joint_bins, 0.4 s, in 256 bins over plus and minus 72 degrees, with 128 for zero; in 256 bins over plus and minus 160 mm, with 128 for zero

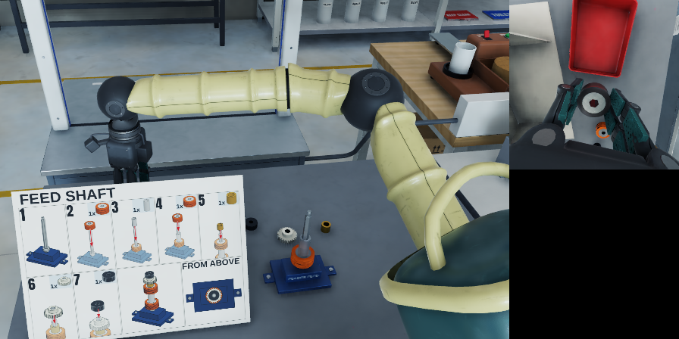R joints 117 21 66 78 -62 -83 10, 847 -25 137, -1 0 -100, 64 -76 -1, 48. Torso joints 494. Base. Camera 42 306 850, 60 -51 -61, -62 -78 4

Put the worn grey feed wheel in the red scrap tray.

120 116 129 112 126 128 115 87 128 128 128 128
